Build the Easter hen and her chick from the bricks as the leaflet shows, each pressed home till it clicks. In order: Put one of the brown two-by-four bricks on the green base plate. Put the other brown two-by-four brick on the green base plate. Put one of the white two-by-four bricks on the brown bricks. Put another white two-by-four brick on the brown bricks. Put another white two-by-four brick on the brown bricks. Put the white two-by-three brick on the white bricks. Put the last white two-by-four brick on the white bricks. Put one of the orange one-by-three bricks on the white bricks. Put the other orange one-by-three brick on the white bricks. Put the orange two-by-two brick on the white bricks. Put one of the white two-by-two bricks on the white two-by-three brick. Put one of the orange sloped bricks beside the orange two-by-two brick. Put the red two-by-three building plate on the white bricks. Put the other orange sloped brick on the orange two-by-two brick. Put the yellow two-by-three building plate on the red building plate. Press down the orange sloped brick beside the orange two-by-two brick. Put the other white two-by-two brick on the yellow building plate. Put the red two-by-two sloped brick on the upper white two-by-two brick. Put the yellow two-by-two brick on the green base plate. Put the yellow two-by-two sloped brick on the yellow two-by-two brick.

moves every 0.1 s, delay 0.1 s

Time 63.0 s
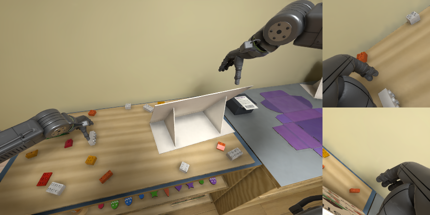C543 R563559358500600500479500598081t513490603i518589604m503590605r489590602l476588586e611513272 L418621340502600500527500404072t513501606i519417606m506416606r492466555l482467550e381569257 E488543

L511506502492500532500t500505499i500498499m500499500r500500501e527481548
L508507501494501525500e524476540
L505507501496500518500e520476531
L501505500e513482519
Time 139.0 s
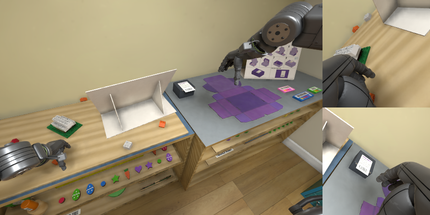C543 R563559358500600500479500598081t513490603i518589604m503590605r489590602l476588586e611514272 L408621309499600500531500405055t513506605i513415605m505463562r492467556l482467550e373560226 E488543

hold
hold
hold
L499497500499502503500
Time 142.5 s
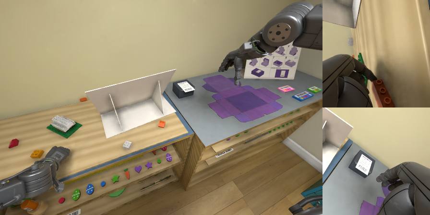C543 R563559358500600500479500598081t513490603i518589604m503590605r489590602l476588586e611514272 L388637314432571520472500404039t513496605i513426605m505463562r492467556l482467550e373567230 E488543

L500500500501500501500t500497500i500505500
Li500505500
Lt500497500i500505500
L500499499500500499500t500497500i500505500
Lt500497500i500505500
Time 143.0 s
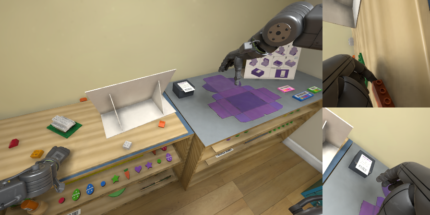C543 R563559358500600500479500598081t513490603i518589604m503590605r489590602l476588586e611514272 L388637314432570520472501404032t513492605i513433605m505463562r492467556l482467550e373567230 E488543

Lt500497500i500505500
Lt500498500i500503500
L501498499t500493499i501507499m500500499r500499498l501500499
L501494499t500487499i501512498m500500497r500500497l501500498
L501489499499499499500t500486499i501513498
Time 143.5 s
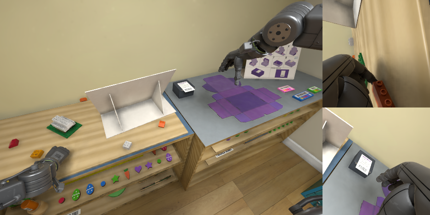C543 R563559358500600500479500598081t513490603i518589604m503590605r489590602l476588586e611514272 L388636314432571520472501404030t513491604i513435605m505463561r492466555l482467549e373566230 E488543

L500483501498495495500t501485498i501514497m500500497r500500498l500500498
L500478503497491489500m500500497r500500498l500500498e499488502
L501477505497484481500r500500498
L502478507497479473500i502514498m500500497r500500498l500500498
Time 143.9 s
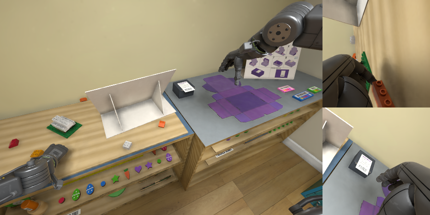C543 R563559358500600500479500598081t513490603i518589604m503590605r489590602l476588586e611514272 L389632315436576515478500402029t513491604i512436605m505463557r492466552l482467547e373563230 E488543

L502481508498474467500
L502483508500471464500m500500498r500500498l500499498
L501486508503470462500m500500498r500500498
L501489507506469461500
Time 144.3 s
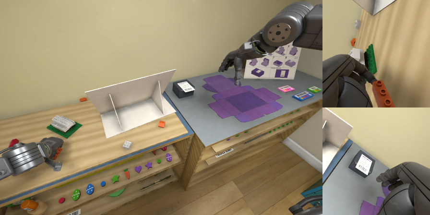C543 R563559358500600500479500598081t513490603i518589604m503590605r489590602l476588586e611514272 L390626317465594499506502400029t513490604i513435605m505463555r492467549l482466545e373561230 E488543

L501492507509469462500
L501495506512469463500m500499499r499499499l500499499
L501498505516469464500
L502501504519470466500
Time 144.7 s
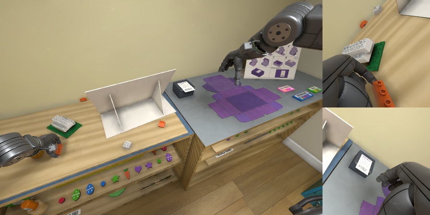C543 R563559358500600500479500598081t513490603i518589604m503590605r489590602l476588586e611514272 L392624319506600504540501409029t513490604i513435605m505462553r492466548l482465544e372561227 E488543

L502504503520471469500
L503506502521473473500r500499499l500500499
L503509501521475477500
L504512501520478480500
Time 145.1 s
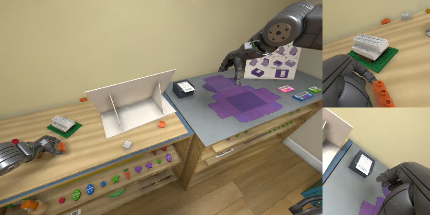C543 R563559358500600500479500598081t513490603i518589604m503590605r489590602l476588586e611514272 L393626322532589531568502426029t513490604i513435605m505462553r491465547l482465543e372562222 E488543

L504515501518481483500
L504518501516484486500
L503521500511489491500
L502522500507493495500
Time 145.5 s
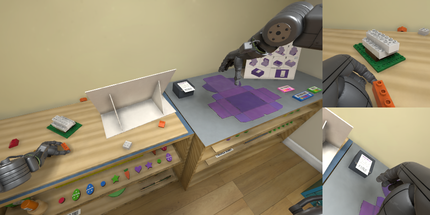C543 R563559358500600500479500598081t513490603i518589604m503590605r489590602l476588586e611514272 L394629323538576553581501441029t513490604i513435605m505462553r491465547l481465543e373564222 E488543

L502519499
L501515499
hold
hold
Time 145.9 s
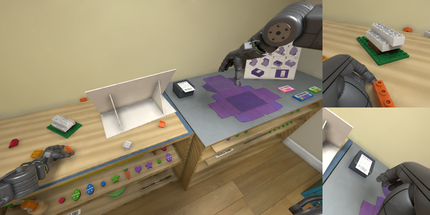C543 R563559358500600500479500598081t513490603i518589604m503590605r489590602l476588586e611514272 L395636323538571559584501446029t513490604i513435605m505462553r491465547l481465543e373568225 E488543

hold
hold
L500500499499500500500t501489499i501511498r500499500
L500499500499500501500t500496500i500504500
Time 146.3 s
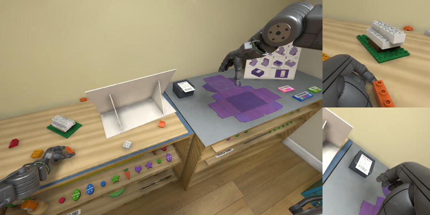C543 R563559358500600500479500598081t513490603i518589604m503590605r489590602l476588586e611514272 L395637323537571559584501446029t513490604i513435605m505462553r491465547l481465543e373568225 E488543

L500500499t500501500i500499500r500501500
L500500499501500500500t500501500i500499500r500501500
L500500499501500499500t500502500i500498500
L500499499t500502500i500498500
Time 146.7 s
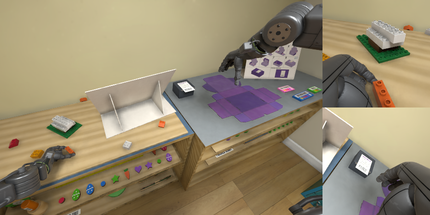C543 R563559358500600500479500598081t513490603i518589604m503590605r489590602l476588586e611514272 L395637323537572559584501446032t513492604i513433605m505462553r492465547l481465542e373569225 E488543

L500495499t500505500i500493500m500500501r500500501l500500501
L500491499t500509500i500488500m500501505r500501503l501502502
L501486500498500502500t500510500i500488500m500502506r500499504l500501503
L501481501494500504500t500506500i500492500m500501506r500501505l501502503
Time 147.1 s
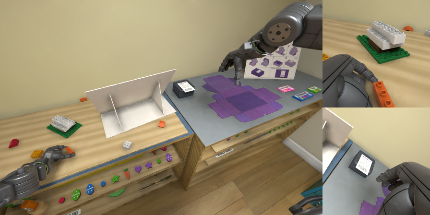C543 R563559358500600500479500598081t513490603i518589604m503590605r489590602l476588586e611514272 L394635323538571559584501446044t513499605i513423606m505463556r492466549l482466544e373568224 E488543

L502474502487500509500m500500505l500501504
L503470503481500512500r500500502l500500503e499487513
L504469503476500515500r500500502l500500503
L505472503475501515500
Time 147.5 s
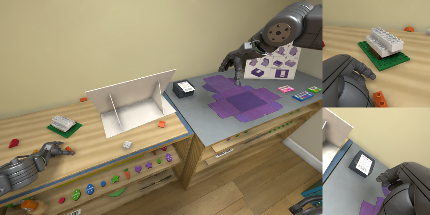C543 R563559358500600500479500598081t513490603i518589604m503590605r489590602l476588586e611514272 L394628324530582549584501446050t513503605i513418606m505464562r492466553l482467548e373564227 E488543

L505480502478501513500r500500502
L504488501483501510500
L503494500
hold
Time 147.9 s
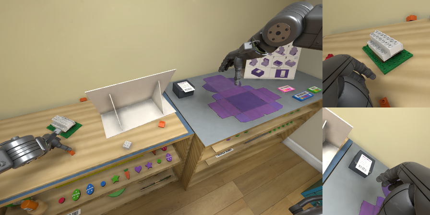C543 R563559358500600500479500598081t513490603i518589604m503590605r489590602l476588586e611514272 L395622324518594529584500445050t513503605i513418606m505463562r492466555l482467550e373563233 E488543

hold
hold
hold
L500504499498500502500t500495500i500504500
L500510498496501503500
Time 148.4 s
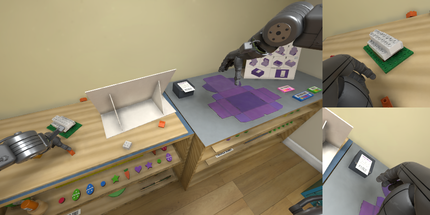C543 R563559358500600500479500598081t513490603i518589604m503590605r489590602l476588586e611514272 L396622324517595526584500445050t513503605i513418606m505463562r492466555l482467550e373563234 E488543

L500519498495501503500t500496500i500504500
L500525498496501503500t500497500i500504500
L500527498497500502500t500496500
L501525498t500499500i500501500
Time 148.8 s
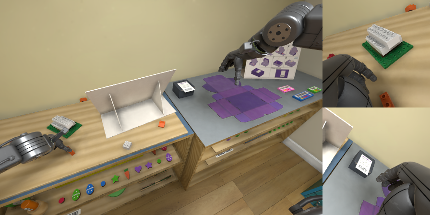C543 R563559358500600500479500598081t513490603i518589604m503590605r489590602l476588586e611514272 L395628323514597521583500445041t513498605i513424606m505463562r492466555l482467550e374565237 E488543

L501520498t500497500i500502500
L501514499t500492500i500508500m500500499r500500498l501500499
L500508499t500499500i500501500m500500501r500501500l501500500
Lt500503500i500497500m500500501r500500501
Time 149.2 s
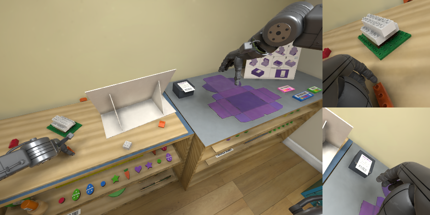C543 R563559358500600500479500598081t513490603i518589604m503590605r489590602l476588586e611514272 L395634323513597520583500445033t513492605i513430606m505463562r492466554l482467549e375567238 E488543

Lr500500501l500500501
hold
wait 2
L500499499499500501500t500496500i500503500
L500499499498500501500
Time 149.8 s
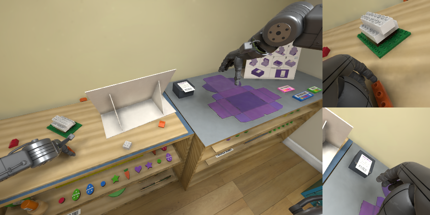C543 R563559358500600500479500598081t513490603i518589604m503590605r489590602l476588586e611514272 L395635323513597520583500445039t513496605i513425606m505463563r492466555l482467550e375567238 E488543

L500499499499500501500t500496500i500503500
L500500499501500500500t500497500i500503500
Lt500497500i500503500
L500500499501500499500t500497500i500504500
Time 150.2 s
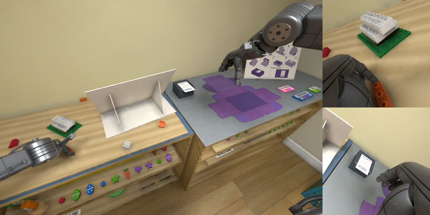C543 R563559358500600500479500598081t513490603i518589604m503590605r489590602l476588586e611514272 L395635323512597520583501445033t513491605i513429606m505463563r492466555l482467550e375567238 E488543

Lt500496500i500504500
Lt500496500i500504500
Lt500498500i500502500
L501498499t500493499i500507499m500500498r500500499l500500499
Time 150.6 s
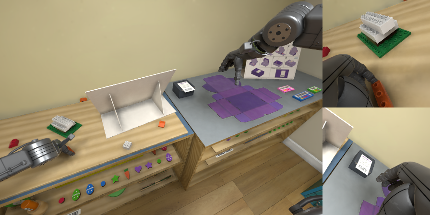C543 R563559358500600500479500598081t513490603i518589604m503590605r489590602l476588586e611514272 L395635323513597520583500445029t513489605i513432606m505463563r492466555l482467550e375567238 E488543

L500493500t501487498i501512498m500500497r500500497l500500498
L499486501t501487498i501513498l501500498
L493478508500499500500t501485498i502515498m500500497l501500498
L485471516500497500500r500500498l501500498e500489507
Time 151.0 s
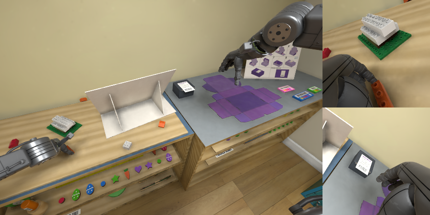C543 R563559358500600500479500598081t513490603i518589604m503590605r489590602l476588586e611514272 L395632324513597520583500445027t513488604i513433605m505463559r492466553l483467548e374566238 E488543

L475468529500495500500m500500497r500500498
L467466539500493500500i501514498r500500498l500500498
L460467547500492500500
L457470550501491500500m500500498r500500498l500500498
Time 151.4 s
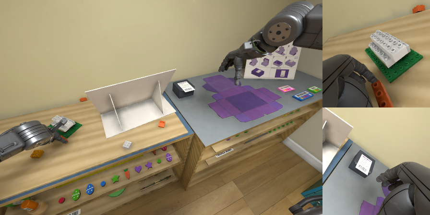C543 R563559358500600500479500598081t513490603i518589604m503590605r489590602l476588586e611514272 L385622335512597521587500450027t513488604i513433605m505463557r492466551l482467546e375563244 E488543

L459476548501491501500
L464484542501492501500
L473493531501494501500m500500498r500499498l500499499
L481501520
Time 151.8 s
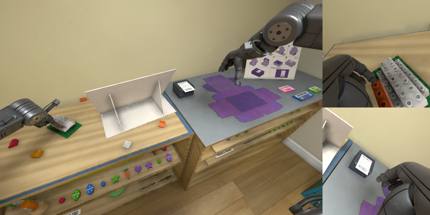C543 R563559358500600500479500598081t513490603i518589604m503590605r489590602l476588586e611514272 L373616349510597522591500458028t513488604i513433605m505463554r492466549l482467544e379563254 E488543

L489503511
Lm500499499r499499499l500499499e504499509
hold
L500500499500499500500
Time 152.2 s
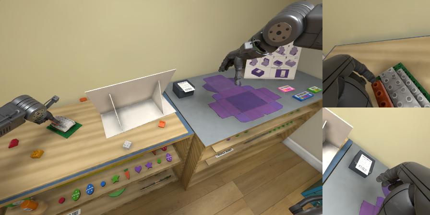C543 R563559358500600500479500598081t513490603i518589604m503590605r489590602l476588586e611514272 L371617352510597522591500459028t513488604i513433605m505462553r491465547l482466543e381563257 E488543

hold
hold
L500499498500499500500
L499501496499499499500
L499506496
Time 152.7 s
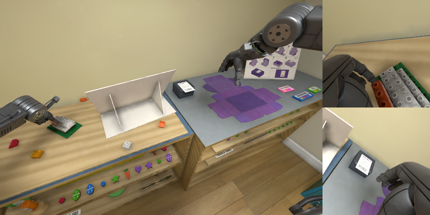C543 R563560358500600500479500598081t513490603i518589604m503590605r489590602l476588586e611514272 L371618351510597522592500461028t513488604i513433605m505462553r491465547l482465543e381563257 E488543

L500512497
L501514499
L501514501
L501510501
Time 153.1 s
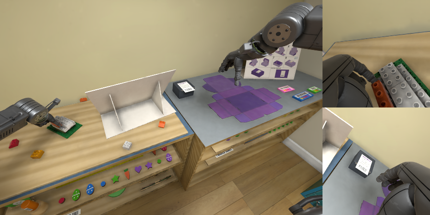C543 R563560358500600500479500598081t513490603i518589604m503590605r489590602l476588586e611514272 L371622351510597521592499461028t513488604i513433605m505462553r491465547l482465543e381565257 E488543

L501507501
hold
hold
hold
